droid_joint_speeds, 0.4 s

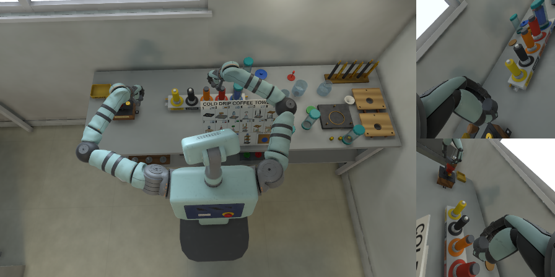R joints 96 45 -62 85 103 -80 46, 593 -24 285, -1 0 -100, 76 65 -1, 22, tips 13 22 104, 18 56 105, 2 57 105. L joints 62 88 -43 101 107 -69 31, 554 356 241, 0 0 -100, -94 33 0, 22, tips 13 -22 104, 17 -56 105, 3 -57 105. Torso joints 206. Base. Camera -201 21 1419, 40 -1 -92, -3 -100 -1

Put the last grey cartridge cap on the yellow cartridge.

[0.08, -0.84, -0.03, -1.07, -0.19, 0.22, -0.51, 0.91, 0.000, 0.000, 0.000, 0.000, 0.000, 0.000, 0.000, 0.000, 0.000, 0.00, 0.00, 0.00, 0.00, 0.00, 0.00, 0.01, 0.91, 0.000, 0.000, 0.000, 0.000, 0.000, 0.000, 0.000, 0.000, 0.000, 0.000, 0.000, 0.000, 0.000]
